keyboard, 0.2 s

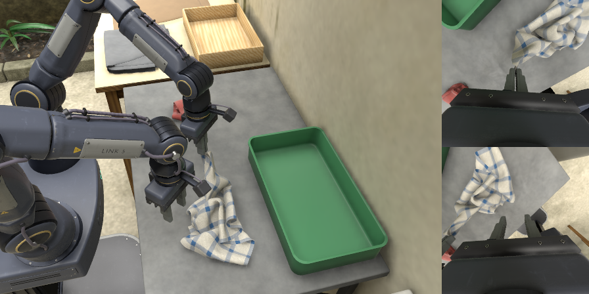R -101 721 488, 0 100 0, -52 0 -85, 40. L -47 757 708, 5 100 -4, -47 -1 -88, 3. Base. Camera 1714, 0 73 69, 100 0 0

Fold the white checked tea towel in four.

R> f5 w8 e2 L> d7 r30 w20 q5 l1 z3
